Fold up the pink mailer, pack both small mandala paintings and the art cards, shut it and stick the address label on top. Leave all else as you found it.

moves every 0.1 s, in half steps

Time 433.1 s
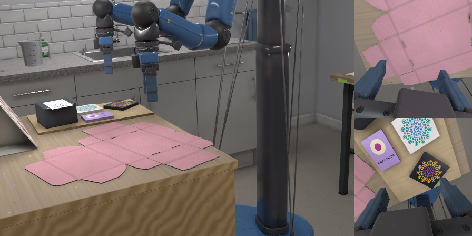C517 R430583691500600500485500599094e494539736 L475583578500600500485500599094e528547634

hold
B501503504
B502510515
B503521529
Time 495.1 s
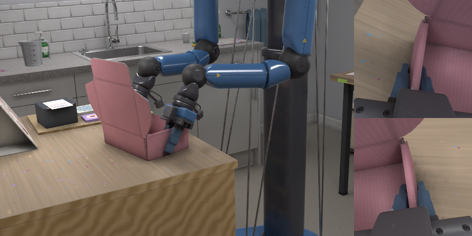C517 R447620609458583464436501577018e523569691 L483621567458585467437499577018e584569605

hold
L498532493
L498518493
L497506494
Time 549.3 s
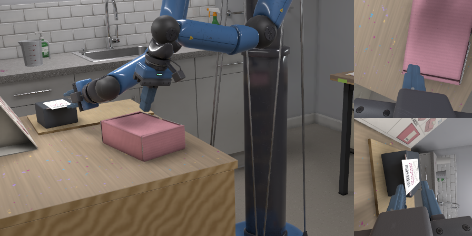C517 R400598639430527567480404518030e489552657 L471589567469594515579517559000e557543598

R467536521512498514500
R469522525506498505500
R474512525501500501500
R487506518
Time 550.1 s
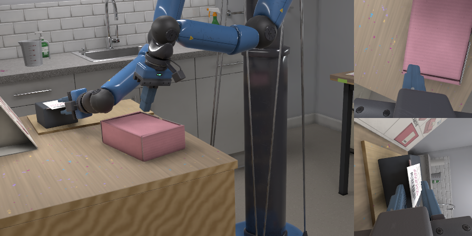C517 R394603644429521567485402514030e483550654 L471589567469594515579517559000e557543598

hold
R500498500
hold
hold
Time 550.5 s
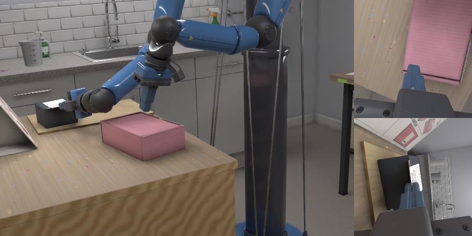C517 R394602644429520567486402514000e483550654 L471589567469594515579517559000e557543598

hold
R501496501
R501486499
R507476490
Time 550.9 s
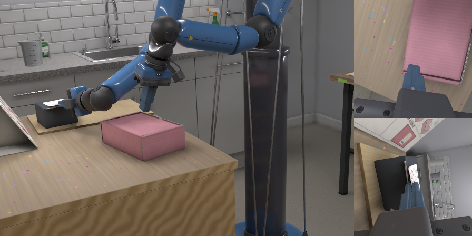C517 R394600644429521567486402515000e484550655 L470589567469594515579517559000e557543598

R513466480501498499500
R516444479509500508500
R513430482516500515500
R507452490512500511500
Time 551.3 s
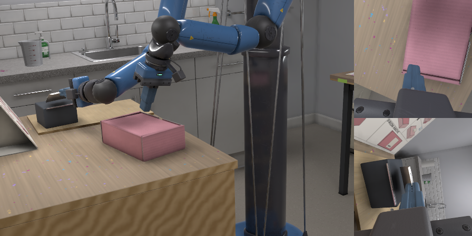C517 R397588639428511568492401508000e487551656 L471589567469594515579517559000e557543598

R501482496
hold
hold
R533494482500476503500
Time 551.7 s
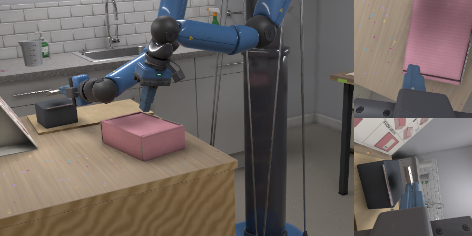C517 R397587638426510566492401507000e487551656 L470589567469594515579517559000e557543598

R566484460500454503500 L504500498
R583480454499446504500
R584478452499444504500 L506496500
R583482454500444506500 L504498498500498500500
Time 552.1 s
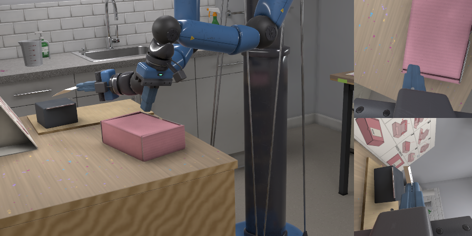C517 R415583628405509531492400505000e505557675 L471589566469594515579517559000e558543598

R580484451500444506500
R581490450500444506500 L500502497
R585494448500444506500
R588502448500444503500 L503500497
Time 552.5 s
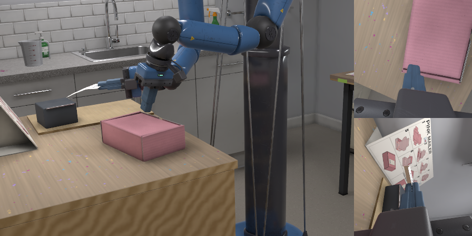C517 R433581617401505490495400502000e512555695 L471589566469594515579517560000e558543598

R590512449500444503500 L504498498
R591518451500444506500 L504498498500498500500
R593524449499444504500
R593530449499442504500 L501500499
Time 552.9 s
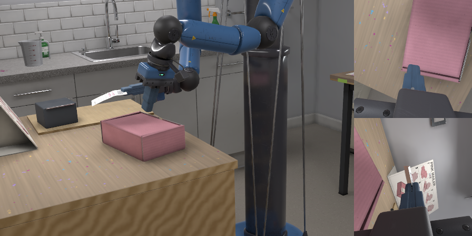C517 R454585606413502451497400501000e509552707 L472589566469594514578517560000e558543598

R594530451499442504500 L501500499
R597528453500444503500 L503500497
R593530458501448501500 L499502501
R558536472505466494500 L477504528
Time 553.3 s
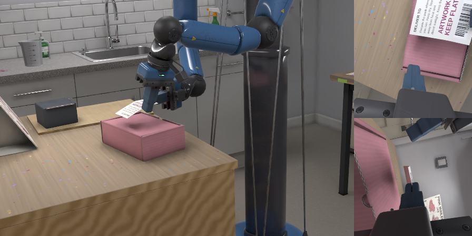C517 R473592597437501422499400499000e505551712 L472589566469594514578517560000e558543598

R521542489511486485500 L451504553
R504544498513496482500 L441506565
R500540503513498482500 L441508565499498501500
R499524501 L449522559
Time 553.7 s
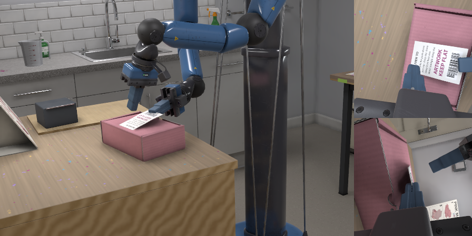C517 R474601597441516421487401490000e506551712 L459592580468594514578517561000e552541602

R500508500503500497500 L458536546
L478550524
L495554506
L503544500
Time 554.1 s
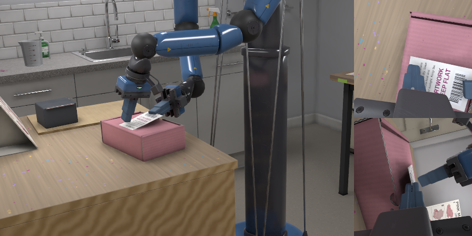C517 R474601596441516421486401490000e506551711 L455602585468594514577517561000e548539604

L501528499
L501514499
hold
hold
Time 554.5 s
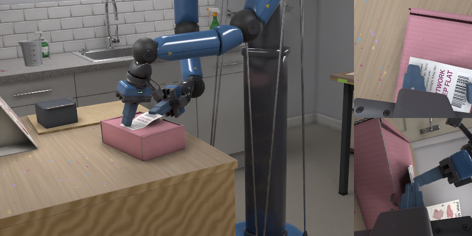C517 R474601596441516421486401490000e506551711 L455604585468594514577518561000e548539604

R501496501500500500512
R501492501
hold
hold
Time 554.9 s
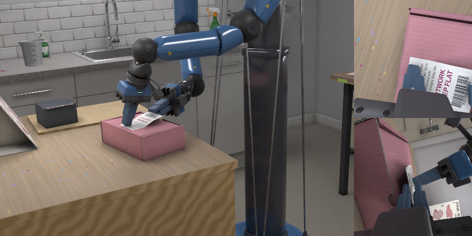C517 R474600596441517421486402489012e506551712 L455604585468594514577518561000e548539604

hold
R502498504
R509498514
R518496525
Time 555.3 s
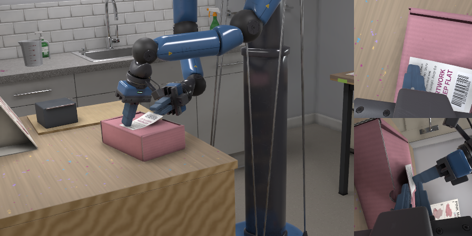C517 R476600599441517421486401490012e505550713 L455604585468594514577518561000e548539604

R521496530
R520496535 L501502501
R505494542 L504494504
R485492552 L513484509
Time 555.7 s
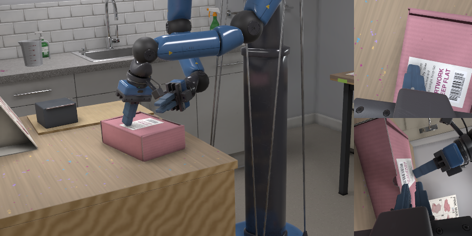C517 R478599607441517421486402489012e498547719 L456604585468594514577517561000e548539604

R477492558 L532488524
R477492560 L545498536
R479490559 L537512528
R480492555 L516520512
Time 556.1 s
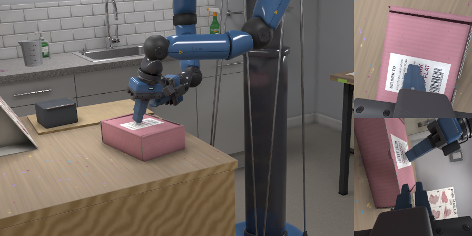C517 R473597621441516421486401490012e505541730 L463604591468594513577518561000e557545608

R486496533 L501516501
L500506500
L504496501
L510486507
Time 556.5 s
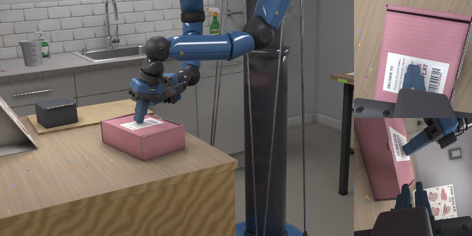C517 R471597623441517421486401490012e513539733 L464604591468594514577517561000e558546609

L525486520
L543496534
R503498503 L535512527
L516520512
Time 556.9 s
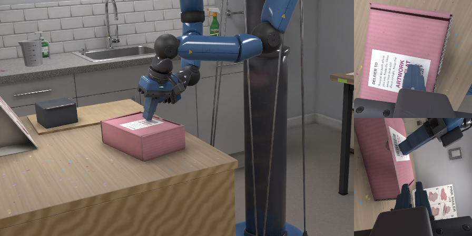C517 R472597623441516421487401490012e513539733 L470605596468594513577518561000e565549612

L503516503
hold
hold
hold
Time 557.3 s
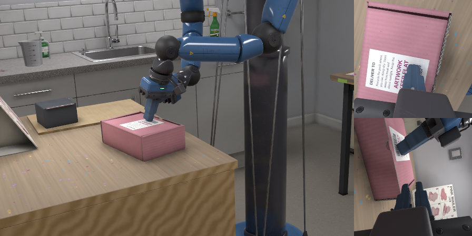C517 R472597623441516421486401490012e513539733 L470605597468594514577518561000e565550612

hold
hold
hold
R497500497
hold
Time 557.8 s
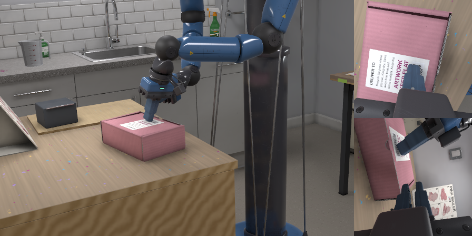C517 R471597623441516421487401490012e514539733 L470605597468594514577518561000e565550612

hold
hold
R499494499500500500538 L510470495502502504540
R499488499 L525438490500502508540
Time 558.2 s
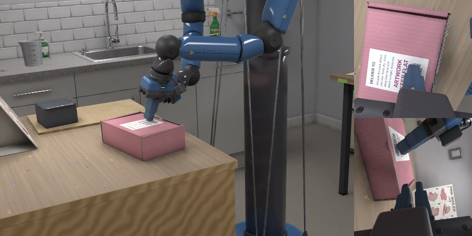C517 R471596623441516421487401490012e514539733 L471603596467593514577518561000e567550612

R501484499 L552440482499504516540
R503484500 L577460475501504523540
R501486501 L589470471501504525531
R501484501 L588472469500506527500
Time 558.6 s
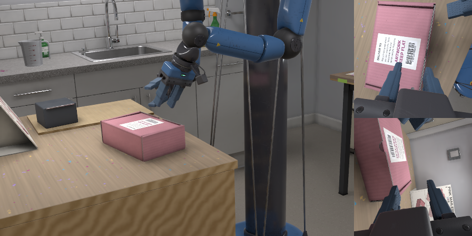C517 R471593623441516421487401490050e514538734 L486592591454587515575530559048e584555616

R500484500 L586472471498506526500
R500488500 L579474472500504524500
R497494500 L547484484501502514500
R497498500 L515496495
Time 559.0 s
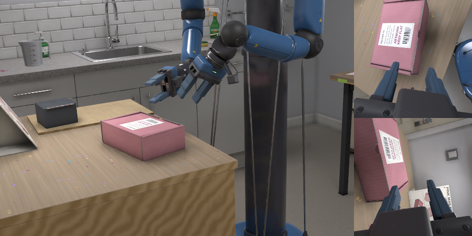C517 R471590623441516421486401490050e514537735 L502587586440579517571542556050e599557623

hold
hold
hold
hold
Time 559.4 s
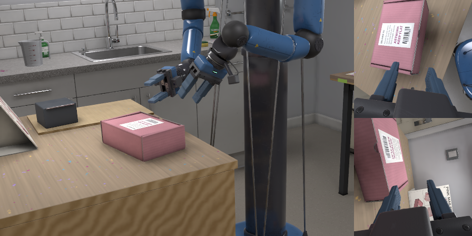C517 R471590623441516421486401490050e515537735 L502587586441579517571542556050e599557623

R503500500 L501498499
hold
R501500501
hold
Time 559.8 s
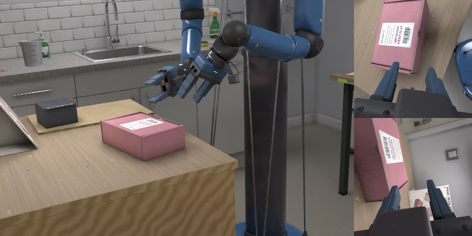C517 R472590623441516421487401490050e513537736 L502587586441579517571542556050e599557623

hold
hold
hold
hold
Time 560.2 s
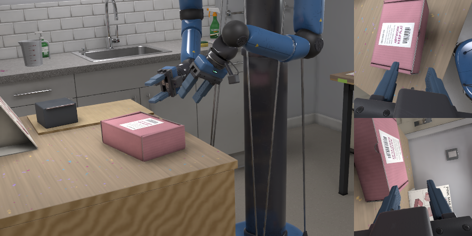C517 R472591623441516421487401490050e512537736 L502587586441579517571542556050e599557623

hold
hold
hold
hold
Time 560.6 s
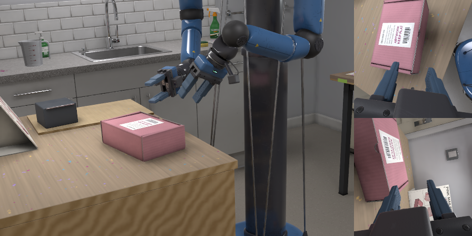C517 R472591623441516421487401490050e512537736 L502587586441579517571542556050e599557623

done
